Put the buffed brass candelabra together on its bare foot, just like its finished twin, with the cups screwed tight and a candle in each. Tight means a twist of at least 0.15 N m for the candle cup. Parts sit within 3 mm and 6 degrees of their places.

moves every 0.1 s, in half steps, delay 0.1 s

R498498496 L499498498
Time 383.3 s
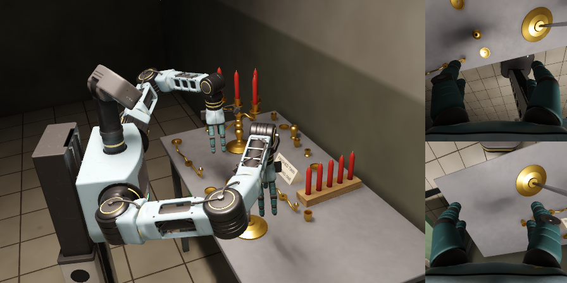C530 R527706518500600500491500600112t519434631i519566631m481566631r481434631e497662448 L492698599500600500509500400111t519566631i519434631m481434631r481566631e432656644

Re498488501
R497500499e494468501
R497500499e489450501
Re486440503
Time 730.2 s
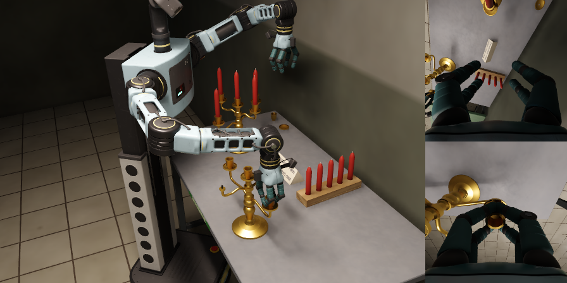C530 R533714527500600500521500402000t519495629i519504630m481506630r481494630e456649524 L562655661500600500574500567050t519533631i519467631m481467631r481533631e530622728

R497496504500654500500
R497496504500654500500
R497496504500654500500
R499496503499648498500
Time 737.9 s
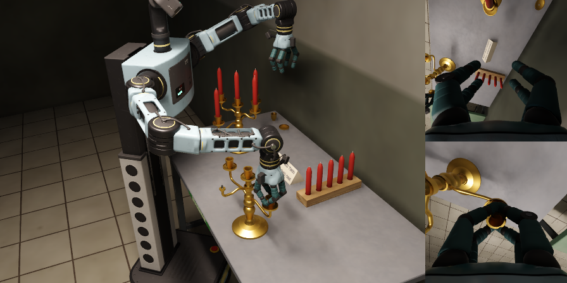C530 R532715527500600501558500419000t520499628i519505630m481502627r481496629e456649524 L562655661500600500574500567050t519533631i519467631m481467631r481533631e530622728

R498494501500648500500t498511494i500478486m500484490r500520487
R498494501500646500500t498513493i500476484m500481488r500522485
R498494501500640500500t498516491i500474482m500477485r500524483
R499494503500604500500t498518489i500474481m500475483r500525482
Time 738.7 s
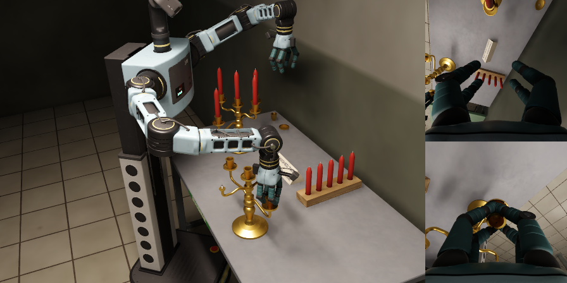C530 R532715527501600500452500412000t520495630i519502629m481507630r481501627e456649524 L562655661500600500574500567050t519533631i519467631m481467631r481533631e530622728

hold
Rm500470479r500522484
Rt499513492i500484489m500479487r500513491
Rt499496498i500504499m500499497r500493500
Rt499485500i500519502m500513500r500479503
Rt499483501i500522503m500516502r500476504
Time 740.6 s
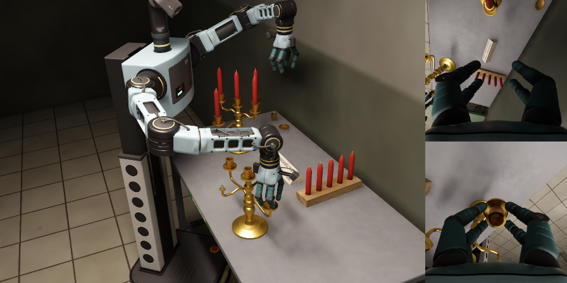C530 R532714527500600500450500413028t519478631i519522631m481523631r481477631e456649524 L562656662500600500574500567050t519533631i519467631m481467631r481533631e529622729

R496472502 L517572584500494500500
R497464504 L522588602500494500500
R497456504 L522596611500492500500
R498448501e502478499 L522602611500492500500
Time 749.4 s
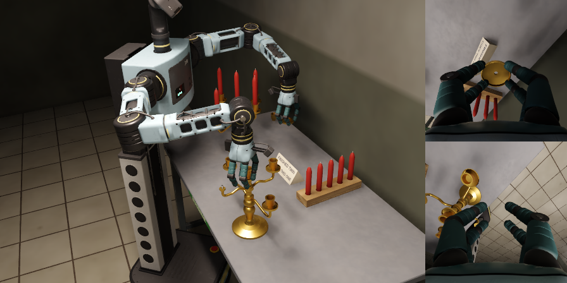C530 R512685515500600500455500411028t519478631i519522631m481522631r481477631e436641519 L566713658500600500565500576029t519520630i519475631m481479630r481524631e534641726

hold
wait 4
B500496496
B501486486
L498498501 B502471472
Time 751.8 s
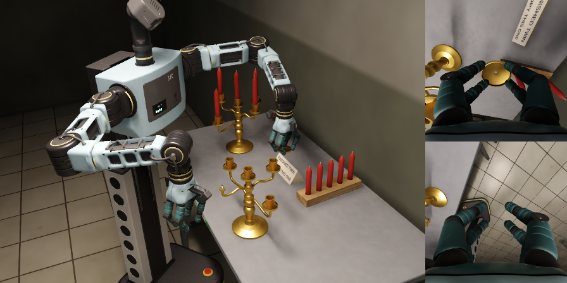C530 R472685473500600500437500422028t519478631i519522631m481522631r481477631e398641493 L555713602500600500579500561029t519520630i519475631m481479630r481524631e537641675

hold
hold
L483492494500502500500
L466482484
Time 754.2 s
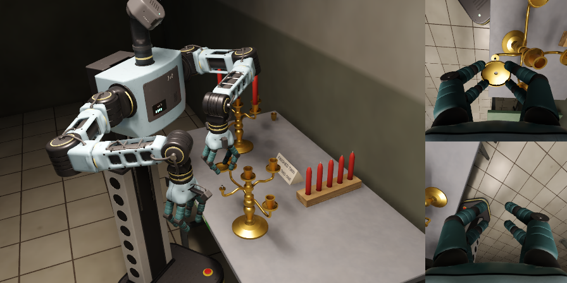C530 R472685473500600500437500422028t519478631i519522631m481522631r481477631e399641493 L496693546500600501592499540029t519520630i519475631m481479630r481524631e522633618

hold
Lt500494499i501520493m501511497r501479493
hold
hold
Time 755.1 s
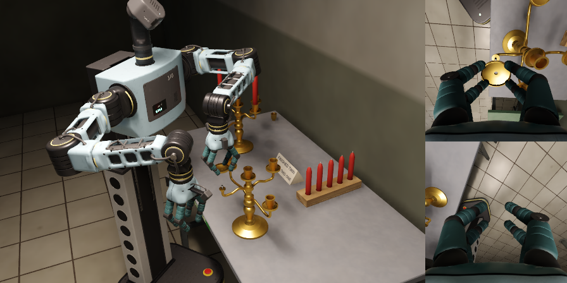C530 R472685473500600500437500422028t519478631i519522631m481522631r481477631e399641493 L496693546500600500592500540029t519520630i519475631m481479630r481524631e522633618

hold
hold
L499512503i501520493m501511496r501479492
L499526503
L496542502
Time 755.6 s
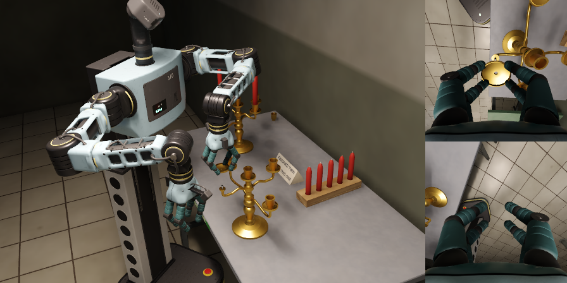C530 R472685473500600500437500422028t519478631i519522631m481522631r481477631e399641493 L496694546500600500592500540029t519520630i519475631m481479630r481524631e522633618

L496550502
L496554502e496518493
L497552504i501520493m501511497r501479492e497518495
L498546505
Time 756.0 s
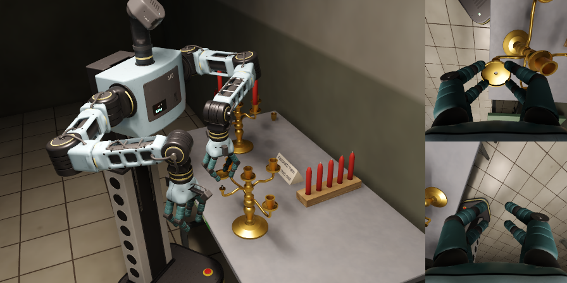C530 R472685473500600500437500422028t519478631i519522631m481522631r481477631e399641493 L495701546500600500592500540029t519520630i519475631m481479630r481524631e522637617

L498536505
L498524505500500500500
L498516505
hold
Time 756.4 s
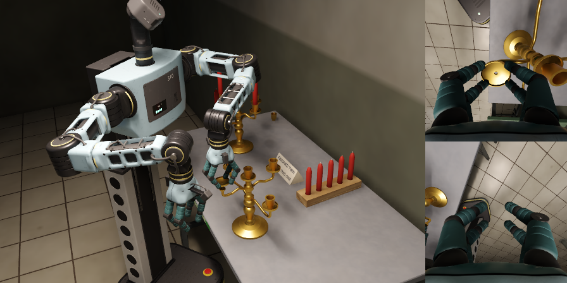C530 R472685473500600500437500422028t519478631i519522631m481522631r481477631e399641493 L495707546500600500592500540029t519520630i519475631m481479630r481524631e522639617

L496504502
L497500499
L501500497
L503500501
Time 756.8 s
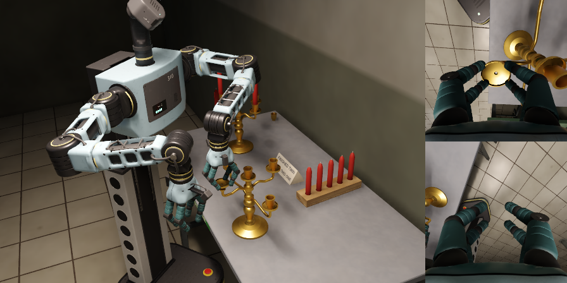C530 R472685473500600500437500422028t519478631i519522631m481522631r481477631e399641493 L495708546500600500592500540029t519520630i519475631m481479630r481524631e522639616

L504500503
L503500505i501520493m501511497r501479493
L499502507i501520493m501511497r501479493
L498506505i501520492m501512496r501479492
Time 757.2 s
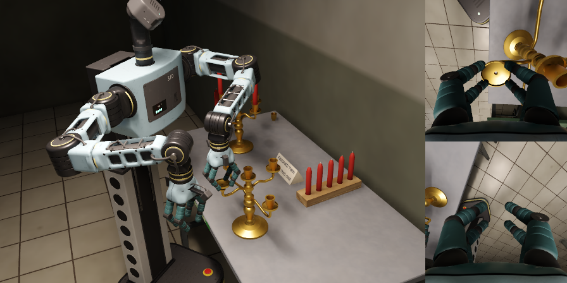C530 R472685473500600500437500422028t519478631i519522631m481522631r481477631e399641493 L495708546500600500592500540029t519521631i519475631m481478631r481524631e522639617

L497510504i501520493m501513496r501479493
L499514503i501520493m501513496r501479493
L499514503t499492497i501520493m501514496r501479492
L499510503i501520493m501514496r501479492
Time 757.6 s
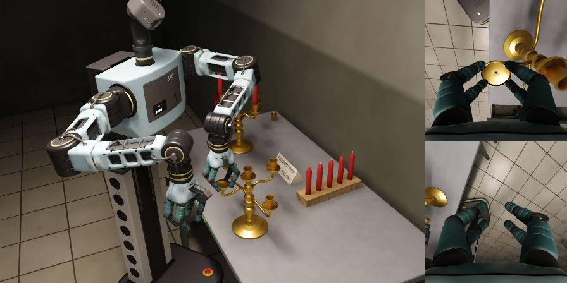C530 R472685473500600500437500422028t519478631i519522631m481522631r481477631e399641493 L495710546500600500592500540031t519522631i519475631m481477631r481524631e522640616

Lt499491497i501520493m501515495r501479492
Li501520493m501515495r501480492
Li501520493m501516495r501480492
Li501520493m502517495r501480493
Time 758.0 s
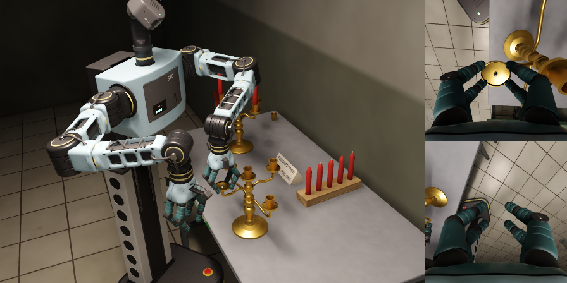C530 R472685473500600500437500422028t519478631i519522631m481522631r481477631e399641493 L495711546500600500592500540032t519523631i519475631m481476631r481524630e522641616

Li501520493m502517495r501480493
Lt499492498i501515495m501513496r501485495
Lt500497500i500505499m500504499r500495499
Lt500501500i500499500m500499500r500501500
Lt500503500i500497500m500497500r500503500
Lt500505500i500495500m500495500r500505500
Lt500508500i500492500m500492500r500508500
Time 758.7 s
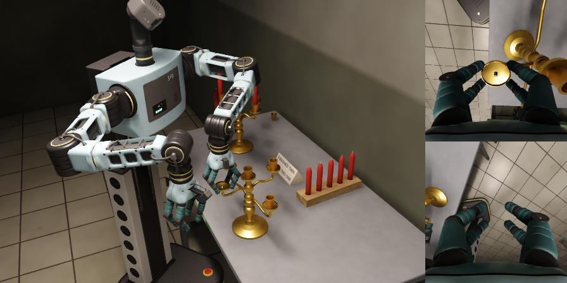C530 R472685473500600500437500422028t519478631i519522631m481522631r481477631e399641493 L495711546500600500592500540037t519526631i519472631m481473631r481527631e522641616

Li500495500m500494500r500506500
Lt499504500m500497500
hold
hold
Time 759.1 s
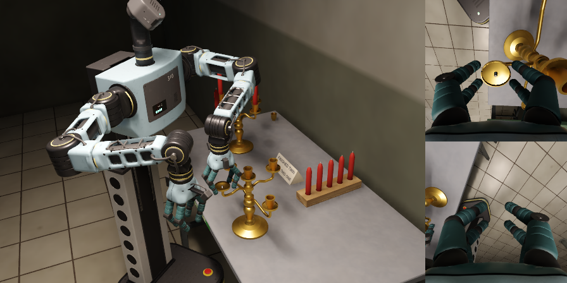C530 R472685473500600500437500422028t519478631i519522631m481522631r481477631e399641493 L495711546500600500592500540050t518533631i519467631m481467631r481533630e522641616

L499484503
L500464504500498500500r500500501
L506432506500490500500
L514408508500480500500
L536398516500468500500e513450523
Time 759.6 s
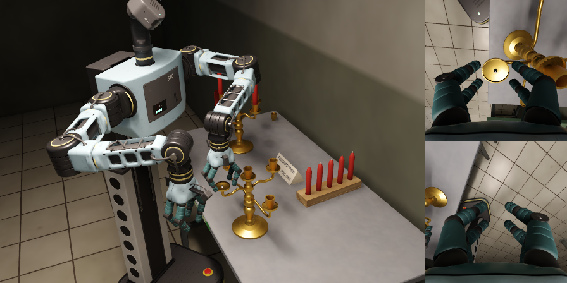C530 R472685473500600500437500422028t519478631i519522631m481522631r481477631e399641493 L496705546500600500591500542050t518533631i519467631m481467631r481533631e523637618

L560402522500458500500e518450533
L585418531500452500500
L605434538500448500500
L618446540500446500500
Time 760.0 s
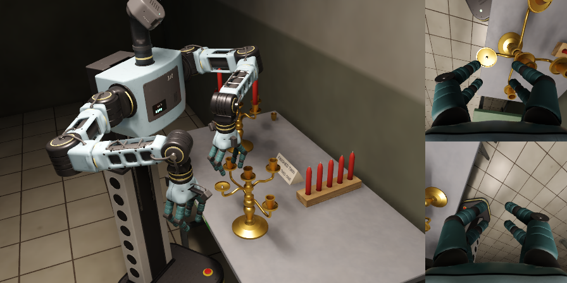C530 R472685473500600500437500422028t519478631i519522631m481522631r481477631e399641493 L505691549500600500580500560050t518533631i519467631m481467631r481533631e526631624

L623452542500446500500
L622456543502446499500
L616458541502448499500e516484541
L595466537502456499500e510484531
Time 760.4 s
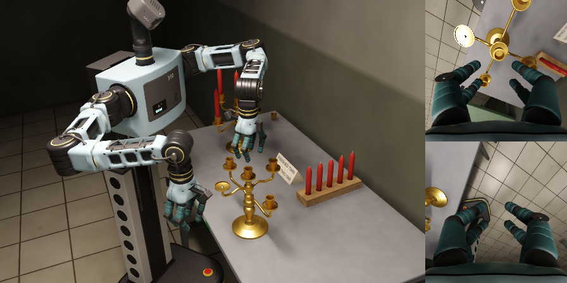C530 R472685473500600500437500422028t519478631i519522631m481522631r481477631e398641493 L524684555500600500559500580050t518533631i519467631m481467631r481533631e531628632

L573474528500466500500
L545484519
hold
hold
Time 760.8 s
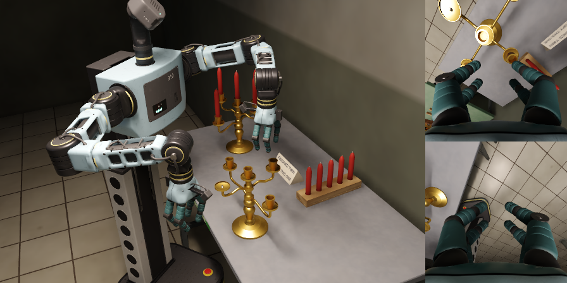C530 R472685473500600500437500422028t519478631i519522631m481522631r481477631e398641493 L535680559499600500544500590050t518533631i519467631m481467631r481533631e532627636

hold
hold
B500500501
B501503507
B502508518
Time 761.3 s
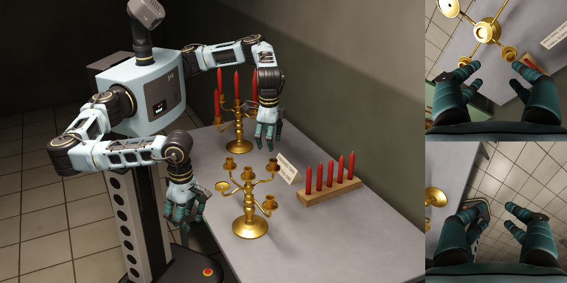C530 R473685473500600500437500422028t519478631i519522631m481522631r481477631e400641493 L536679559499600500544500590050t518533631i519467631m481467631r481533631e532627637

B504514532
B505519545
B506524557
B507528566
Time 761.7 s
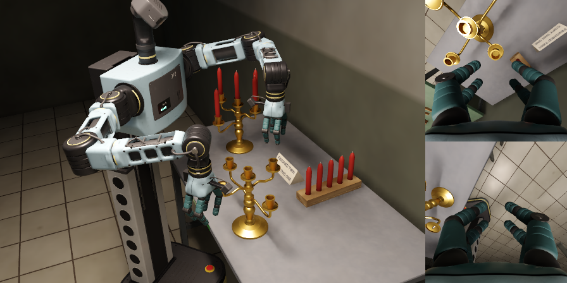C530 R491685483500600500445500416028t519478631i519522631m481522631r481477631e420641496 L546680575500600500535500594050t518533631i519467631m481467631r481533631e534627655

B508531573
B508532578
B507533581
B507534580
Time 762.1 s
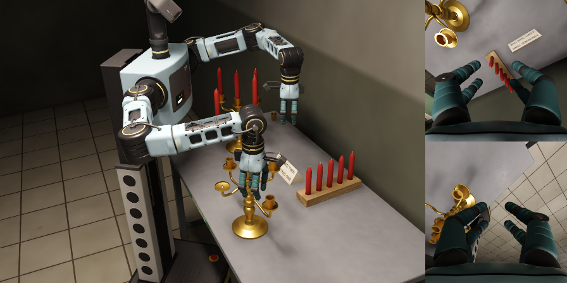C530 R528685510500600500464500407028t519478631i519522631m481522631r481477631e456641508 L562680611499600500514500599050t518533631i519467631m481467631r481533631e533627687

B508533577
B507530571
B506526564
B506522553
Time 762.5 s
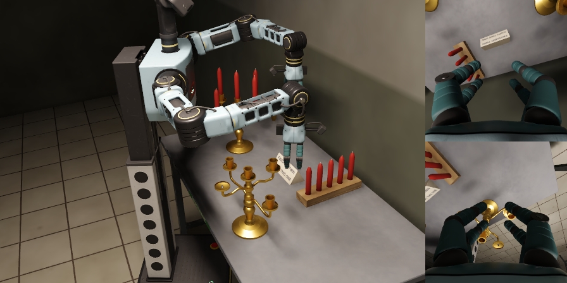C530 R558685545500600500485500401028t519478631i519522631m481522631r481477631e487641526 L569680650499600500493500600050t518533631i519467631m481467631r481533631e526627718

B505517542
B503512528
B501506515
hold
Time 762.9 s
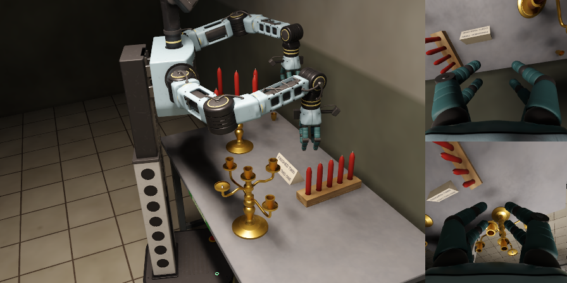C530 R570685564500600500496500400028t519478631i519522631m481522631r481477631e499641536 L570680671499600499482500598050t518533631i519467631m481467631r481533631e521627730

L497498495502500499500
L498498496
hold
hold
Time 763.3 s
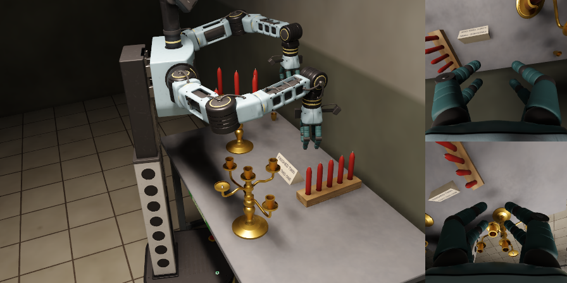C530 R570685564500600500496500400028t519478631i519522631m481522631r481477631e499641536 L570679670500600500482500598050t518533631i519467631m481467631r481533631e521627730

hold
hold
hold
L495506516500494500500
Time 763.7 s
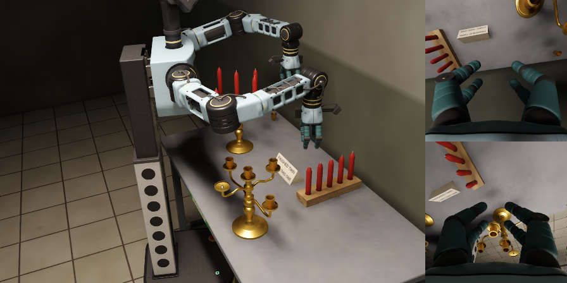C530 R570685564500600500496500400028t519478631i519522631m481522631r481477631e499641536 L570679671500600500482500598050t518533631i519467631m481467631r481533631e521627730

L493514538500488500500
L490530574500478500500
L486540603500468500500
L483550623500460500500e465520594
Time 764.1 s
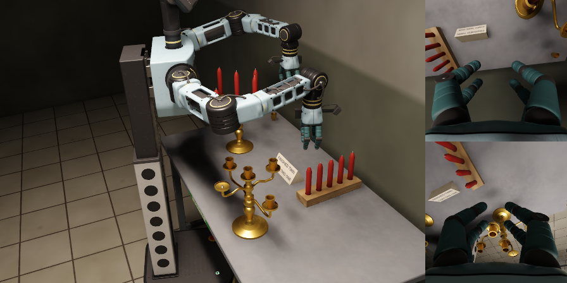C530 R570685564500600500496500400028t519478631i519522631m481522631r481477631e499641536 L569682676500600500475500597050t518533631i519467631m481467631r481533631e519628737

L482554633500458500500e457520597
L484556637500456500500e453522592
L485558638500456500500e448524588
L488558639500454500500e448526579
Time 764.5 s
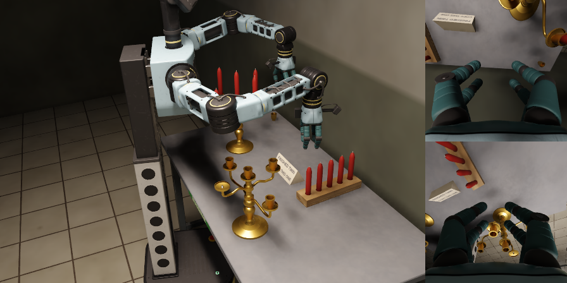C530 R570685564500600500496500400028t519478631i519522631m481522631r481477631e499641536 L567690696500600500454500589050t518533631i519467631m481467631r481533631e512631752

L489558641500454500500e447524570
L490558640500454500500
L492558639501454502500
L492558639501454502500
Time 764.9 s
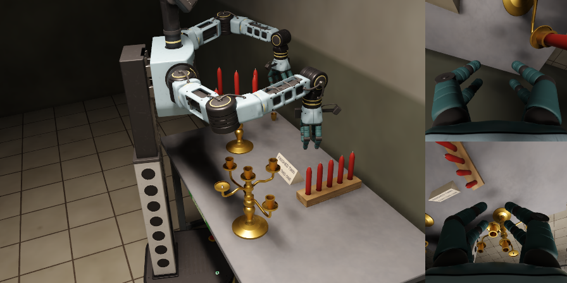C530 R570685564500600500496500400028t519478631i519522631m481522631r481477631e499641536 L566699717500600500434501575050t518533631i519467631m481467631r481533631e503635763

L494560638501454502500
L496564637502454499500
L496570634502454499500e467528527
L495578628502456499500e472524520
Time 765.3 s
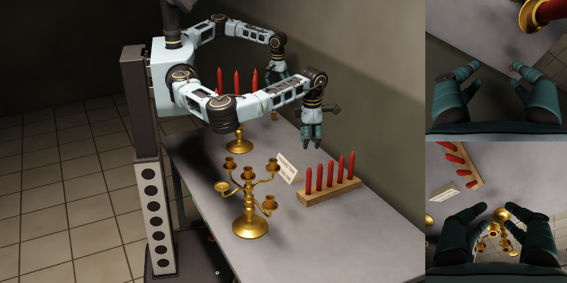C530 R570685564500600500496500400028t519478631i519522631m481522631r481477631e499641536 L565709738500600499418500557050t518533631i519467631m481467631r481533631e496640770

L495590619502456499500
L496604605502456499500
L497614591502454499500
L497624570502456499500
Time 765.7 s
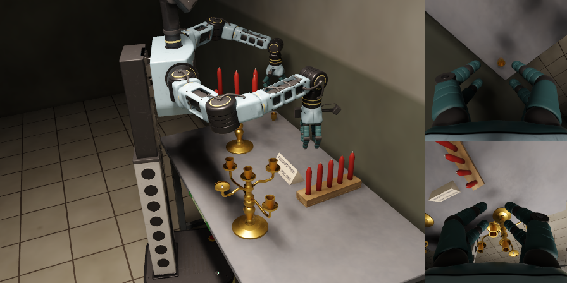C530 R570685564500600500496500400028t519478631i519522631m481522631r481477631e499641536 L565723756499600499407500536050t518533631i519467631m481467631r481533631e494645771

L497626552502458499500
L497612531501464497500
L498588517501472497500
L498554505
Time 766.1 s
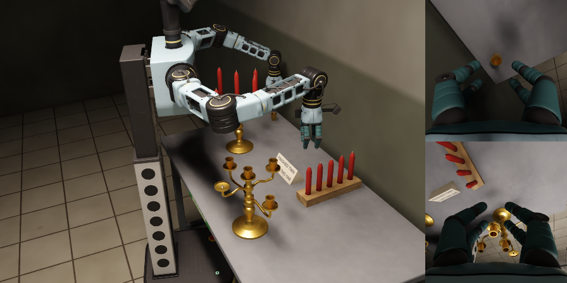C530 R570685564500600500496500400028t519478631i519522631m481522631r481477631e499641536 L565741765499600500401499515050t518533631i519467631m481467631r481533631e497653768

L498528501
hold
hold
hold
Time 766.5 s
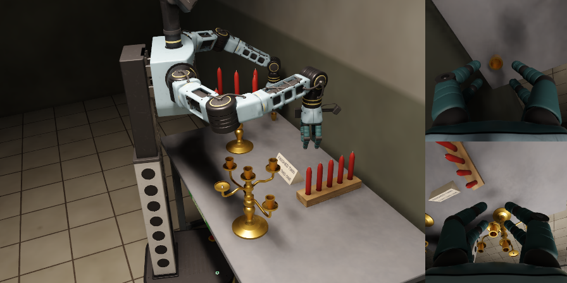C530 R570685564500600500496500400028t519478631i519522631m481522631r481477631e499641536 L565746765500600500400500510050t518533631i519467631m481467631r481533631e497655767

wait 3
L499498498
L498498496
hold
L498498496
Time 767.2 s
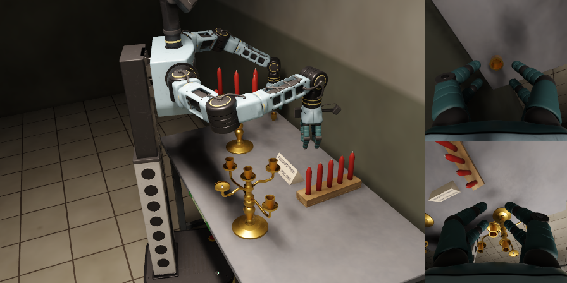C530 R570685564500600500496500400028t519478631i519522631m481522631r481477631e499641536 L565747765500600500401500510050t518533631i519467631m481467631r481533631e497655767

hold
hold
L498516496500498500500t500489500i500511500m500511500r500489500e510504490
L498534496t500497500i500505500m500506499r500494499e514512483
L498554496502496499500t500497500m500504500r500496500
